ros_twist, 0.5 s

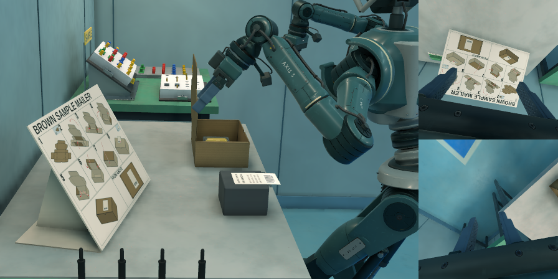R 456 -239 1034, 14 0 -99, -3 100 0, 40. L 277 582 1087, 53 31 -79, -50 87 0, 110. Base. Camera -456 1651 1398, 53 -80 -30, -83 -56 4

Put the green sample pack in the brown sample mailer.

right_twist: {linear: {x: 0.000, y: 0.000, z: 0.000}, angular: {x: 0.00, y: 0.00, z: 0.00}}
right_gripper: {position: 0.040}
left_twist: {linear: {x: 0.000, y: 0.000, z: 0.000}, angular: {x: 0.00, y: 0.00, z: 0.00}}
left_gripper: {position: 0.110}
cmd_vel: {linear: {x: 0.018, y: 0.113}, angular: {z: -0.614}}
